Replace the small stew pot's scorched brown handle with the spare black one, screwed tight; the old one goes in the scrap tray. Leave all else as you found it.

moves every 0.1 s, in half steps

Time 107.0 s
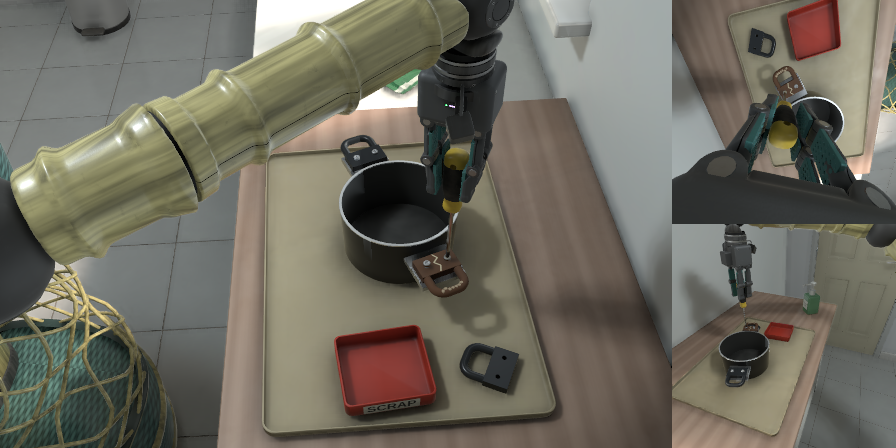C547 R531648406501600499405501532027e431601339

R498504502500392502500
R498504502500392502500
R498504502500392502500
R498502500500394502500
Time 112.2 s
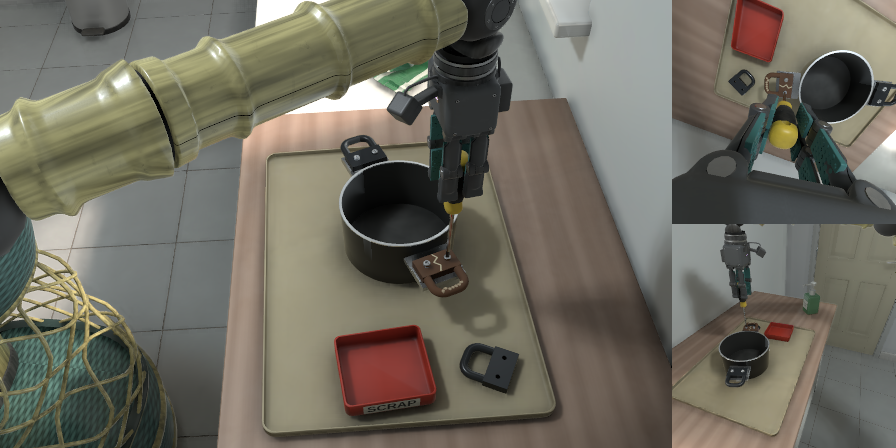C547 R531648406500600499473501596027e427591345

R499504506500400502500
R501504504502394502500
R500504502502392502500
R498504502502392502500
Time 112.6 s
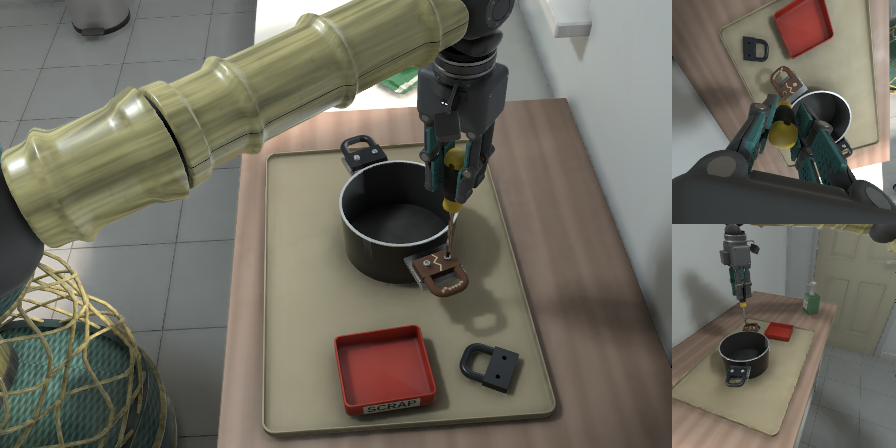C547 R531648406501600499413501549027e429596342

R499504504500392502500
R499504504500392502500
R498504502500392502500
R496504503500392502500
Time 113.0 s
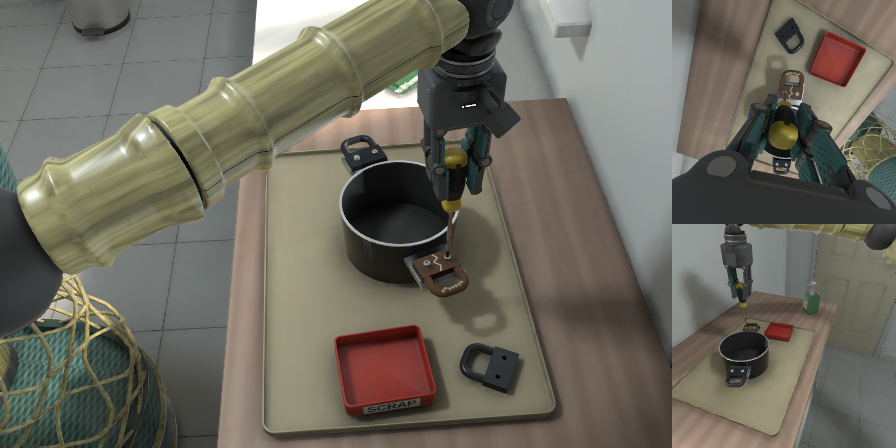C547 R530648407500600500404500471027e432602339

R496504503500392502500
R498504502500392502500
R500496500500412502500
R500488500500442500500
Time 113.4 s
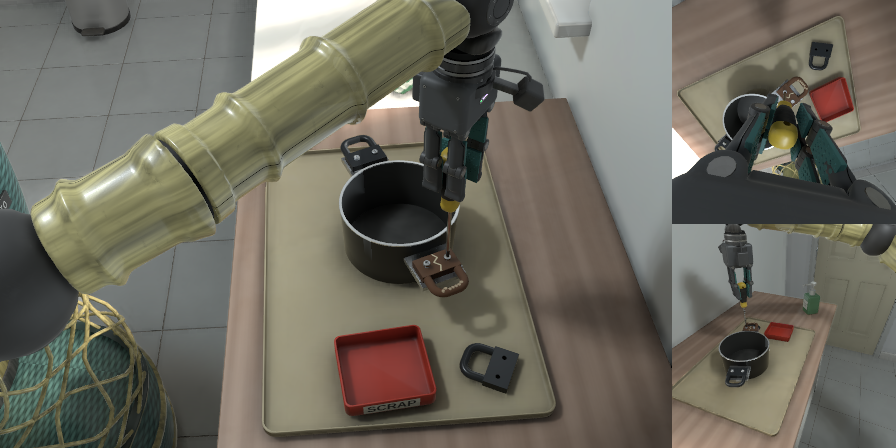C547 R530647406500600500446500416027e433607337

R500488502502502500500e502504498
R498494502502564500500e498494500
R500500502500596500500
R502498502500602500500
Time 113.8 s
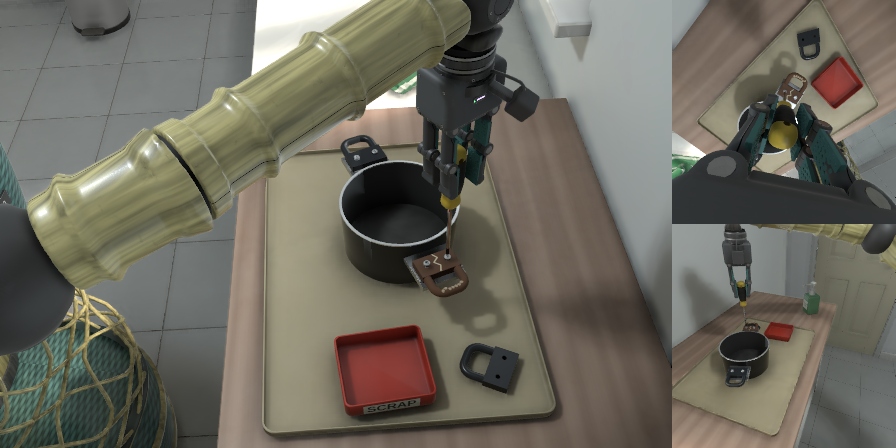C547 R530646407500600500413500450027e433606338

R502496502500602500500
R502498500500604500500
R500500498500606498500
R500498498500608498500
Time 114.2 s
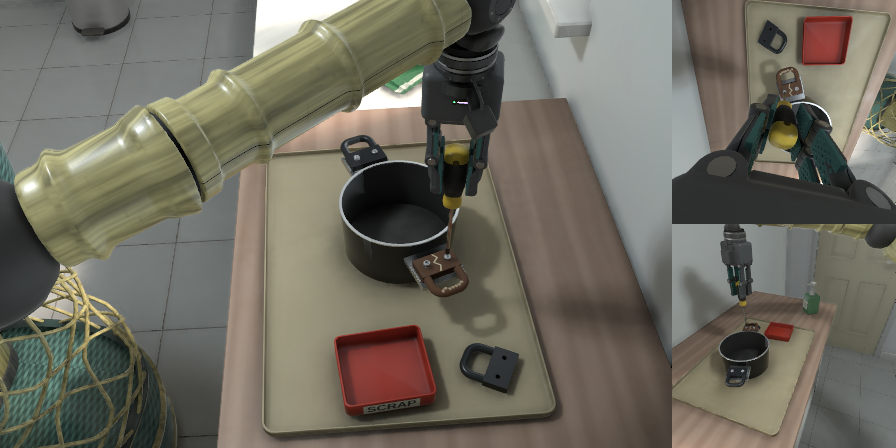C547 R531646406500600500404500526027e431601340

R500496500502608500500
R502498500500608500500
R502500498500608500500
R500498498500608498500
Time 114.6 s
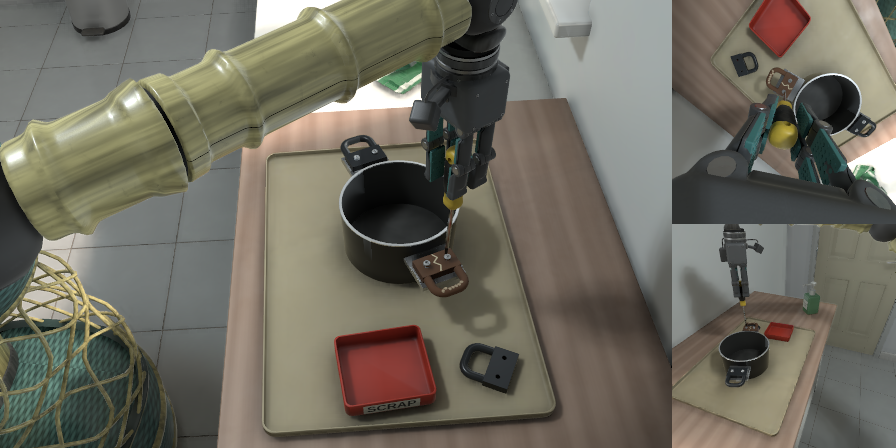C547 R531646406500600500454500589027e429595342

R500498498500608498500
R498498498500606500500
R498498500500606500500
R498498498500608500500
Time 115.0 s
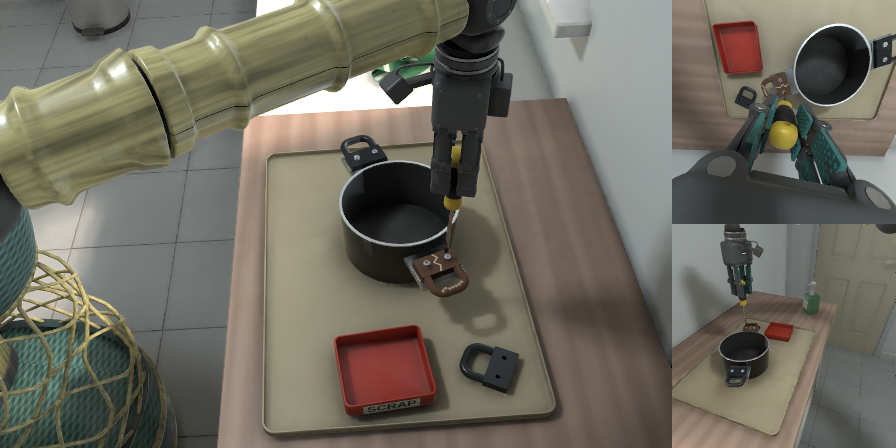C547 R531646406500600500532500595027e426589346

R498498498500608498500
R498500498500608498500
R498498500500608500500e484464530
R498498500500608500500
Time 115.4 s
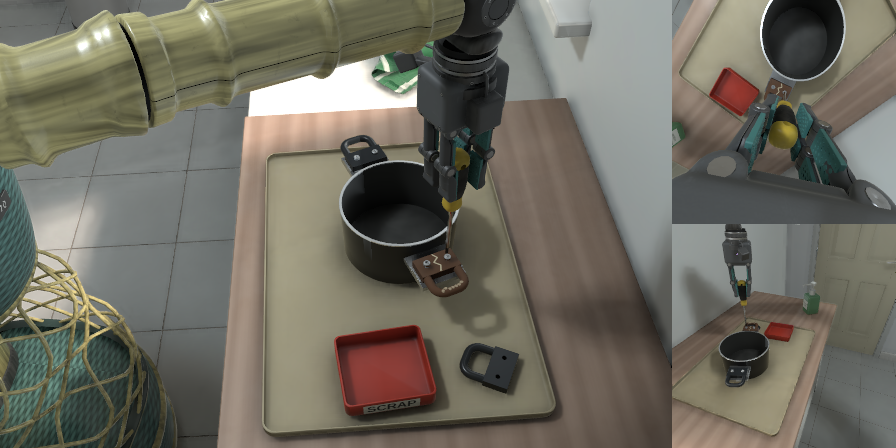C547 R530646406500600500591500541027e423582351

R498498500500610498500
R496500501500610498500
R496498501500612500500
R498498502500612500500
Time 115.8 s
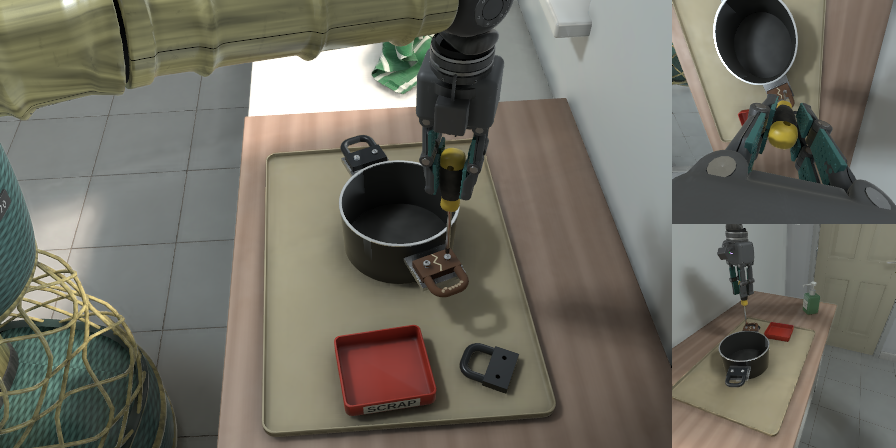C547 R530646406500600500591500459027e420575359

R500498502500584500500
R498498502500536500500
R498498500500508500500
hold
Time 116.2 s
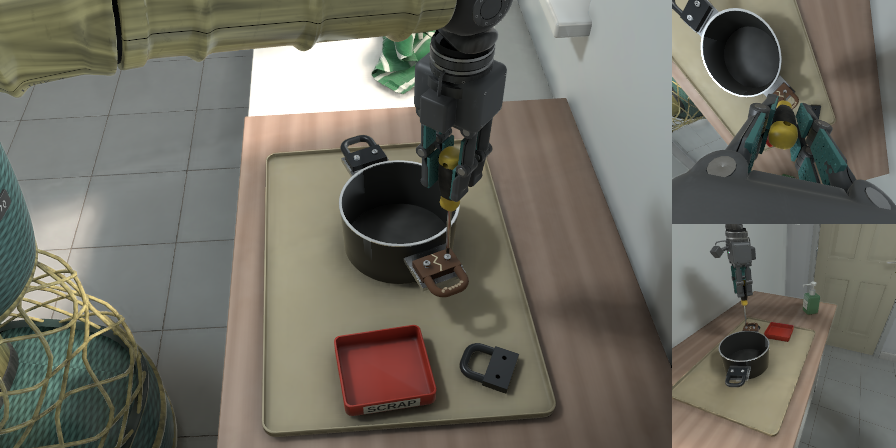C547 R530646406500600500577500436027e418572363

hold
hold
R500502500
R500510500500492500500
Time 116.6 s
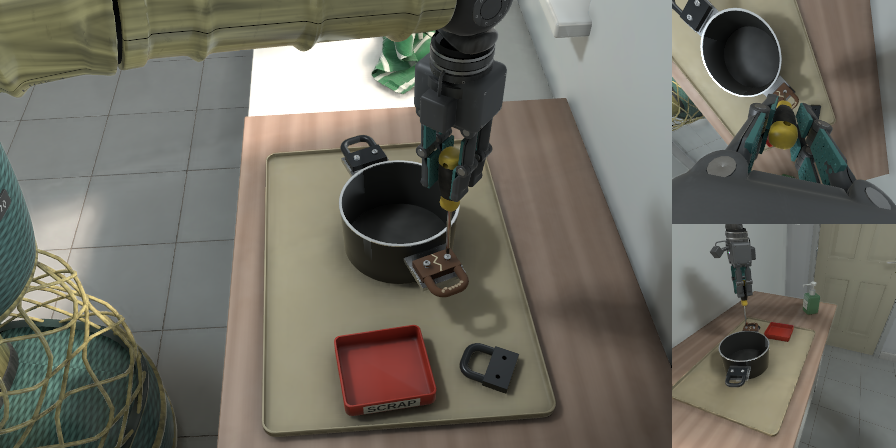C547 R530646406500600500578500437027e419572363

R500516500500476500500
R502512500500440500500
R502504500500406500500
R504506499502392502500
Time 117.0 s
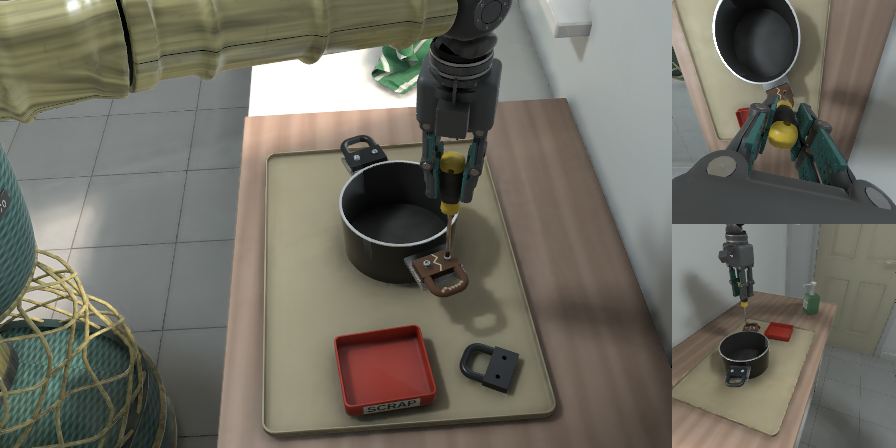C547 R530648406500600499599500484027e420576358

R504506499502388502500e515534462
R502506500502386502500
R502506502500386500500
R502506502502388502500
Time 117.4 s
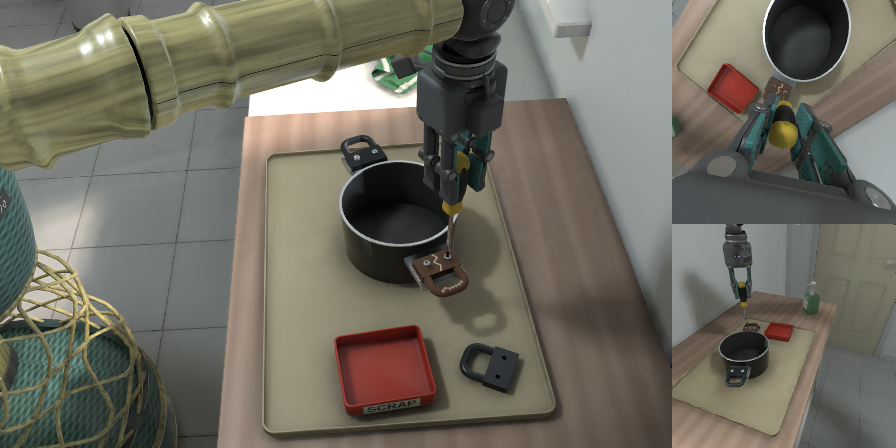C547 R530648406500600499577500563027e424583351

R502506502502390502500
R502506502502392502500
R501504504502392500500
R501506504502392500500
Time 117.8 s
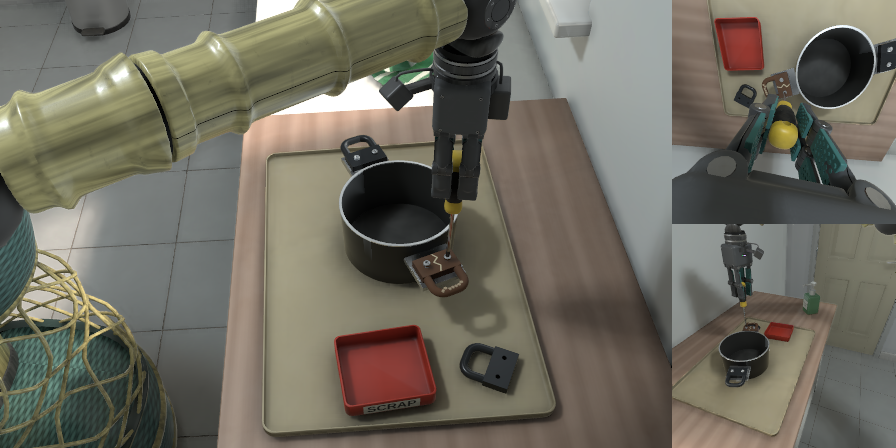C547 R531647406500600499507501600027e427590345

R501504504502392502500
R501504504502392502500
R501504504502392502500
R498504502502392502500
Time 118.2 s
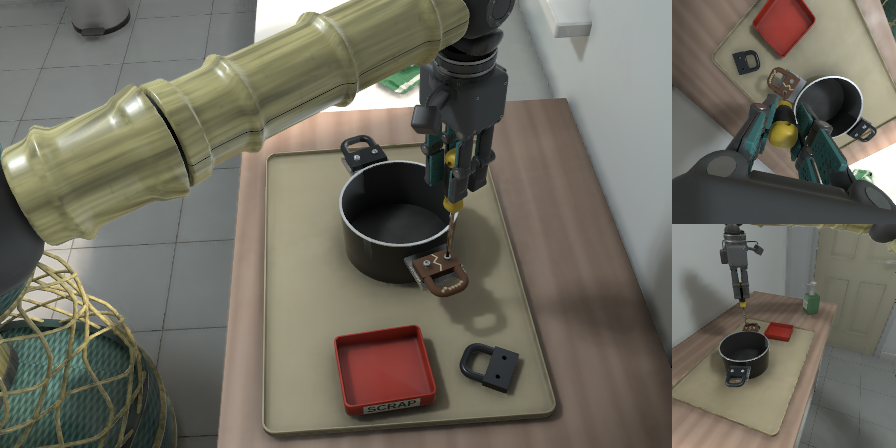C547 R531647406501600499433501574027e430596342

R498504502502392502500
R498504502500392502500
R499504504500390502500
R498504502500390502500
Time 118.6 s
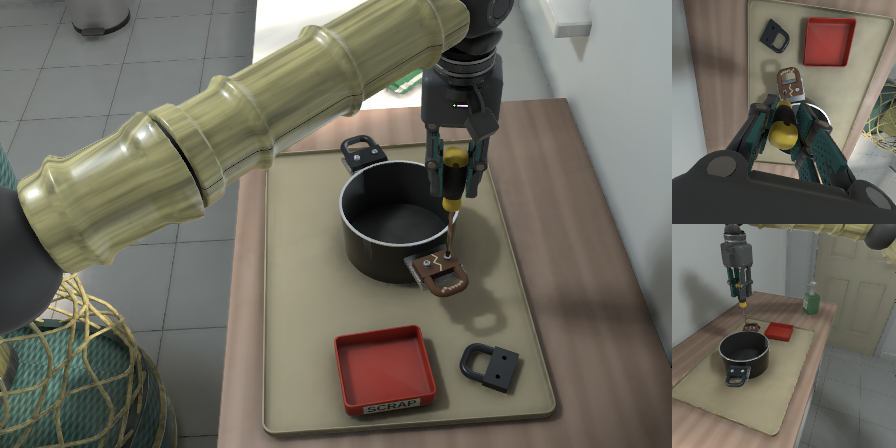C547 R531647407500600500400500502027e432602339

R498504500500392502500
R498504500500394502500
R498504500500394500500
R498502500500402500500
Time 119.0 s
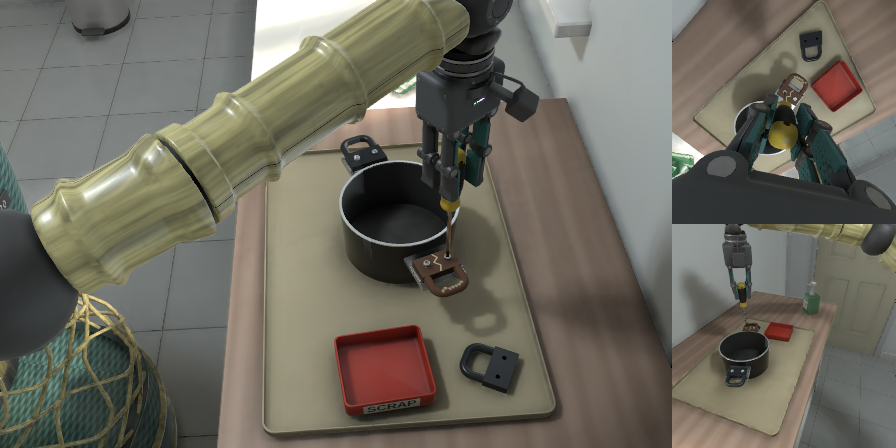C547 R530647407500600499428500431027e434607337

R500494500502428500500
R500488500502454500500
R500486502500474500500
R498490502500496500500e495484507
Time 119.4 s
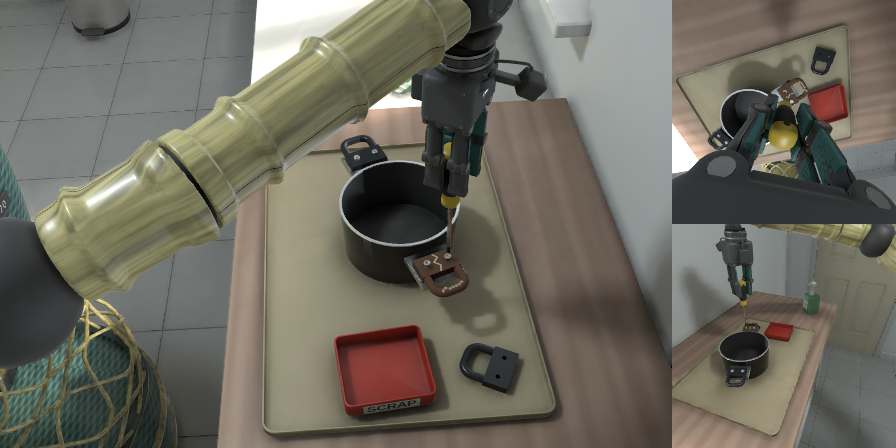C547 R530646407500600500452500412027e434609337

R500496502500542500500e485460512
R500498500500582500500
R500498500500600498500
R502500500500606500500
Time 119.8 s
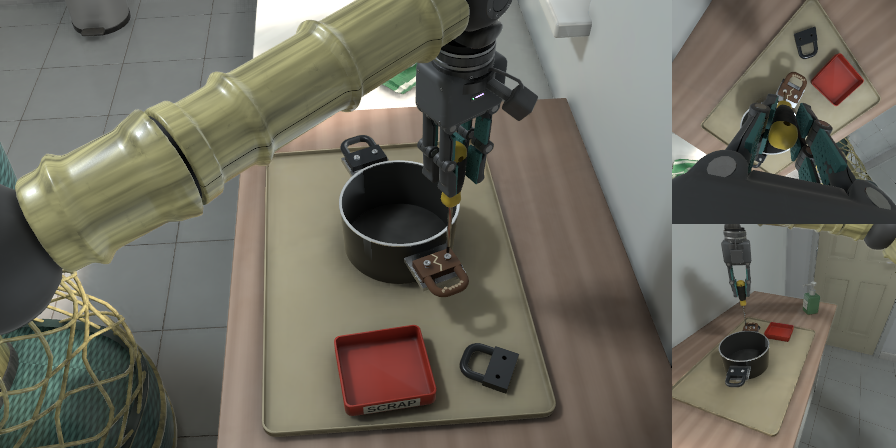C547 R530646407500600500411500455027e432602339

R502498500500608500500
R502498502500608498500
R502498500500608498500e486468516
R500498498502608500500
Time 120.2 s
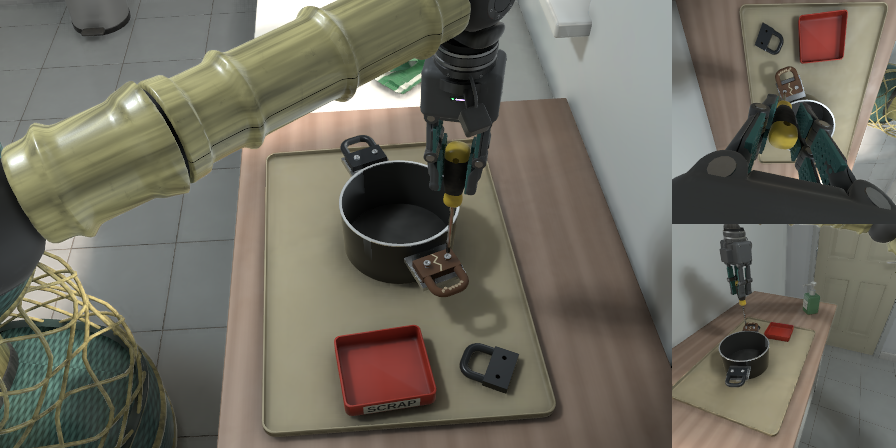C547 R531646407500600500406500535027e430596342

R500498498502606500500
R502498498500598498500
R500498498500594500500
R498498500500596500500e493484509
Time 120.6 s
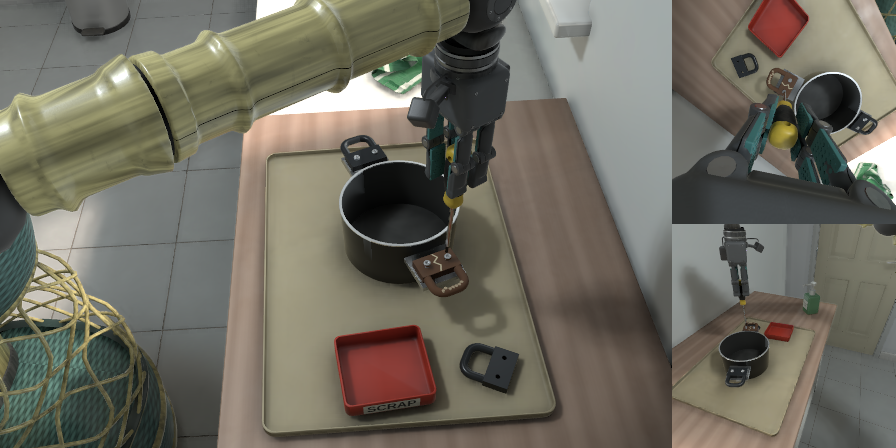C547 R531645406500600500455500589027e427590345

R500500498500602500500
R500500498500606500500
R498498498500606498500
R498498500500608498500
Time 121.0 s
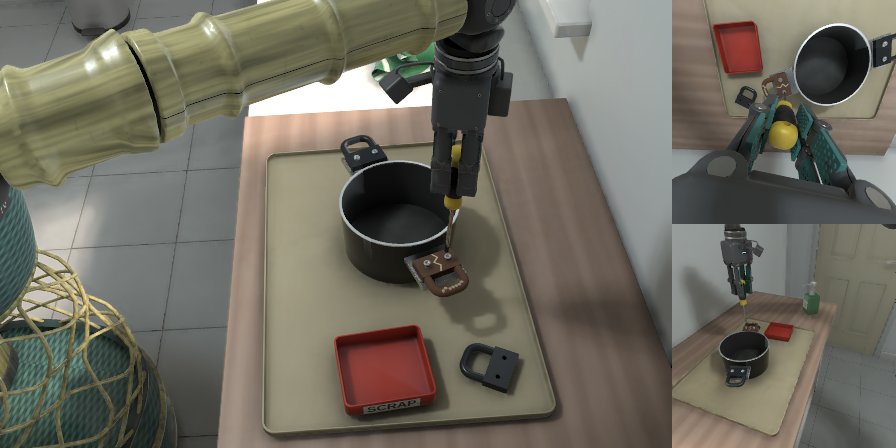C547 R531646406500600500532500595027e425586348

R498498500500608500500
R498498498500608500500
R498498498500610500500e482464535
R496498501500612498500
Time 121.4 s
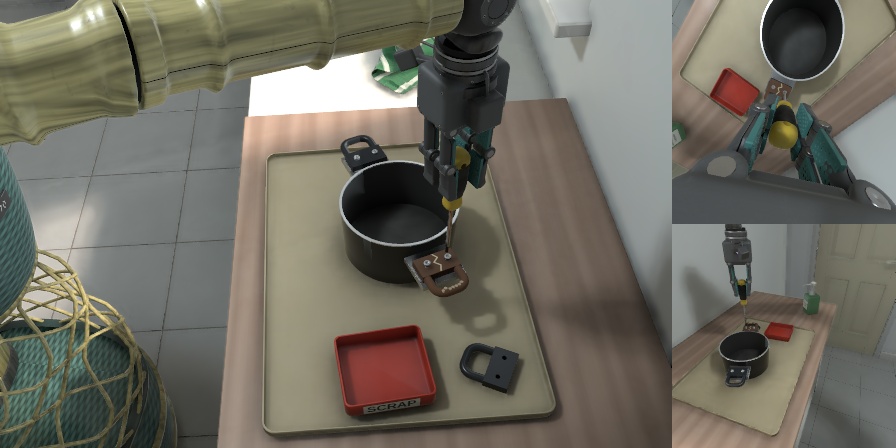C547 R530646405500600500592500540027e422579354

R498498502500612498500
R498500502500612500500
R498500500500608500500
R498500500500600500500
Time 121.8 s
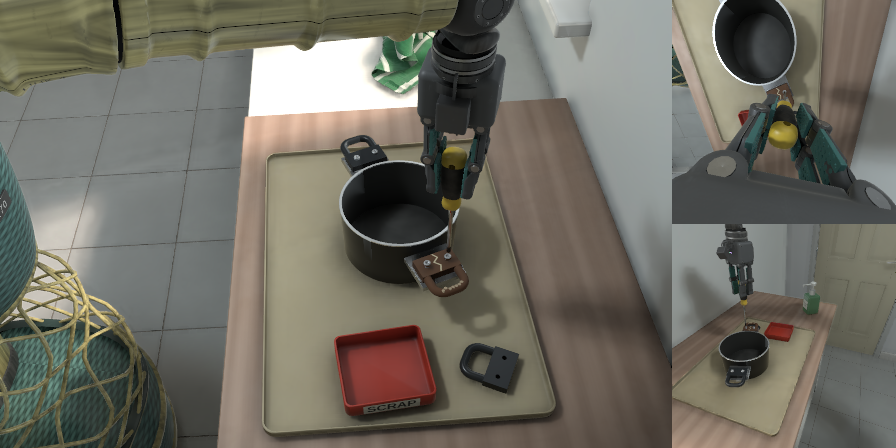C547 R530646406500600500592500460027e418572363

R498498502500566500500
R498498500500526500500
hold
R500500500500500500500
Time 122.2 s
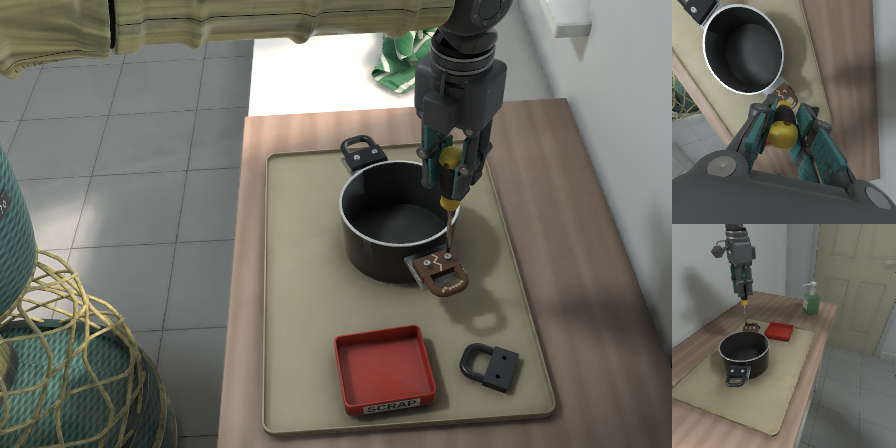C547 R530646406500600500582500442027e417570367

hold
hold
R500508500500492500500e504510487
R500516498500480500500e510520468
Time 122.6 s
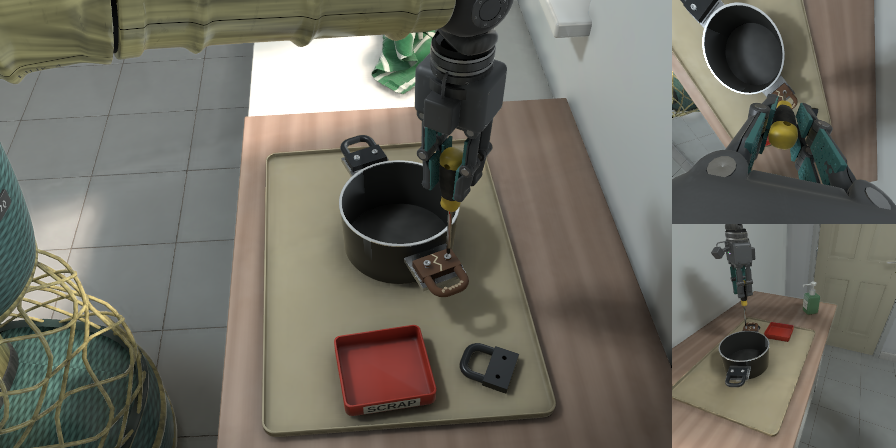C547 R530647406500600500584500446027e418571366

R500514498500464500500e511522464
R502504500500450500500
R502504502500442500500
R502504502500440500500
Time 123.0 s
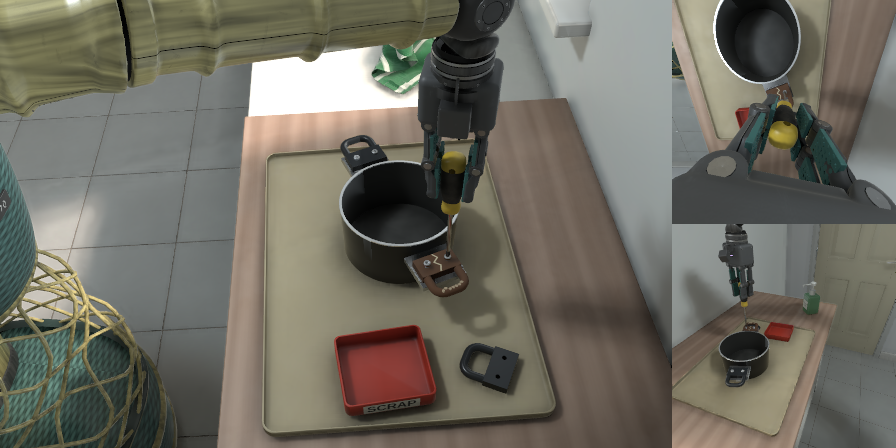C547 R530647406500600499598500481027e420575360

R502504500502442500500
R502504500502442500500
R502504502502442500500
R502504502500440500500
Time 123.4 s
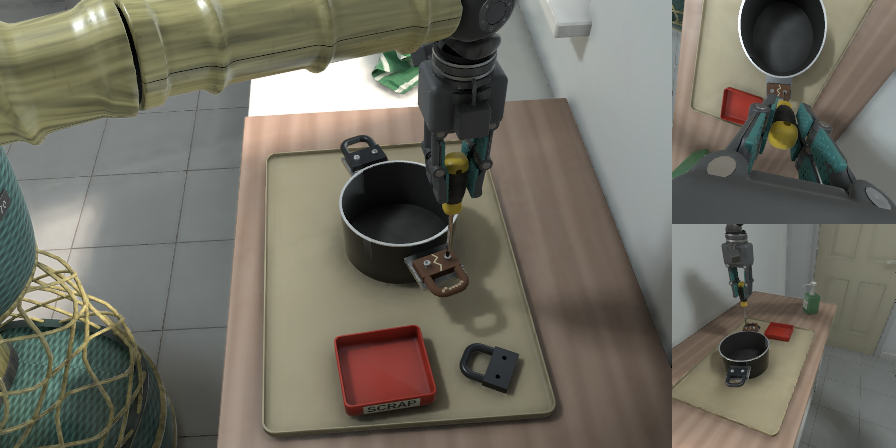C547 R530647405500600499597500524027e422579355

R500504502500440500500
R500504502502442500500
R502504502502442502500
R502506502502440502500
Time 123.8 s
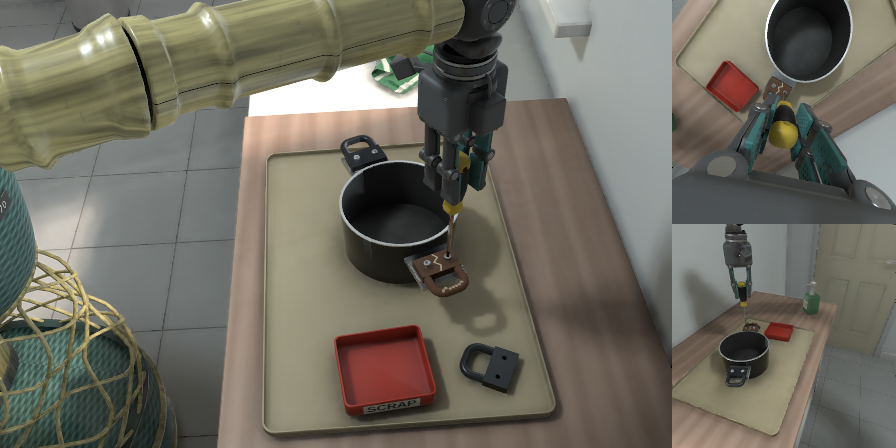C547 R531647406500600499578500563027e424583351

R500506502500440500500
R500506502502442500500
R500506502502442502500
R502506502502442502500
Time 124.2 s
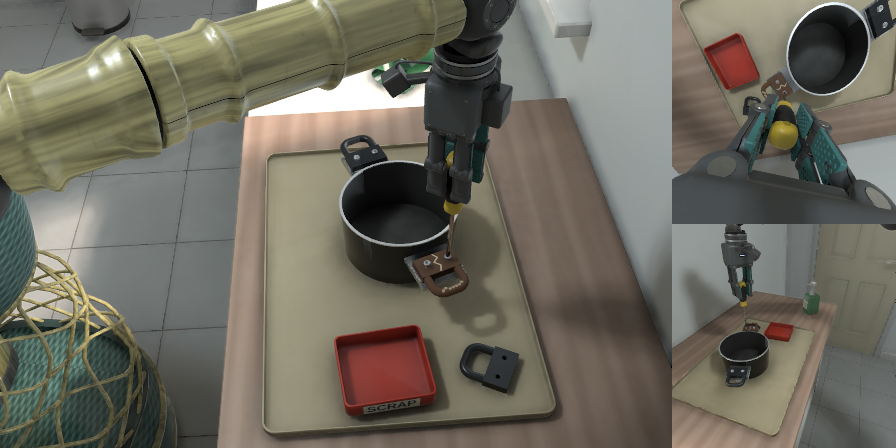C547 R531647406500600499543500590027e425586348

R501506504500442502500
R501506504500438500500e503508496
R500506502502420502500
R501506504502404502500
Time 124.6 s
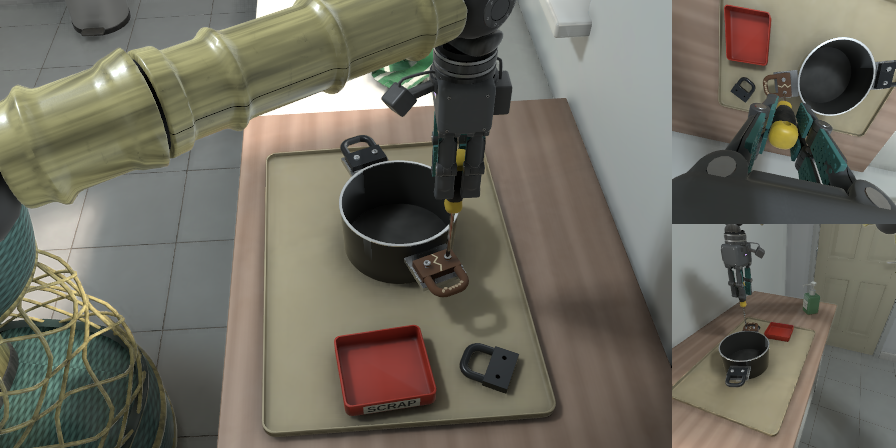C547 R531647406500600499491501600027e427589346

R501506504502398502500
R501506504502396502500
R499506504502394502500
R498506502502394502500e510526483
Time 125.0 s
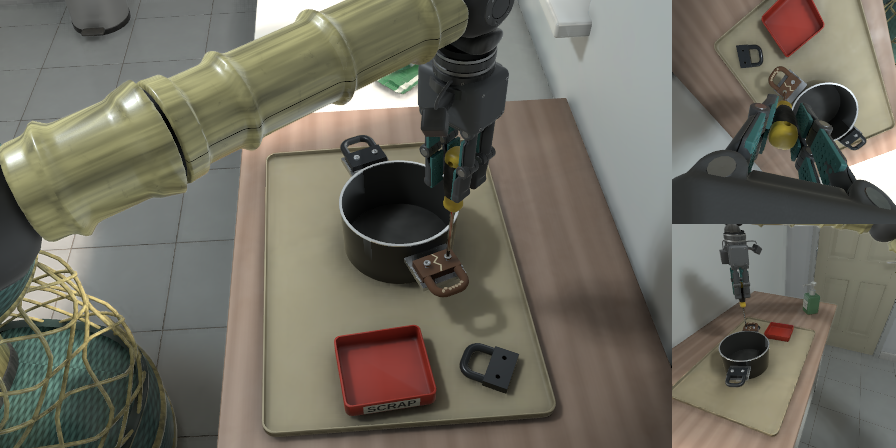C547 R531647407501600499423501564027e429595342

R498504502500394502500
R498504502500396502500
R498504502500396502500
R498504502500394502500
